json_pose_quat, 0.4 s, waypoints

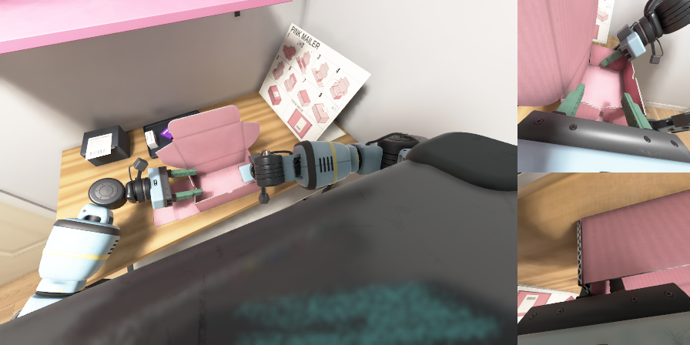R 484 -142 829, 61 0 -79, 0 100 0, 16. L 479 47 868, 2 -94 -35, -100 -2 0, 67. Base. Camera 147 -27 1356, 50 -21 -84, -38 -92 0
{"right": {"position": [0.484, -0.142, 0.829], "rotation": [0.324, 0.001, 0.946, -0.001], "gripper": 0.016}, "left": {"position": [0.479, 0.047, 0.868], "rotation": [0.400, 0.587, -0.576, 0.405], "gripper": 0.067}, "base": [0.000, 0.000, 0.000]}

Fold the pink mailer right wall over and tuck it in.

{"right": {"position": [0.486, -0.147, 0.827], "rotation": [0.328, 0.001, 0.945, -0.001], "gripper": 0.005}, "left": {"position": [0.475, 0.048, 0.852], "rotation": [0.396, 0.592, -0.581, 0.393], "gripper": 0.068}}
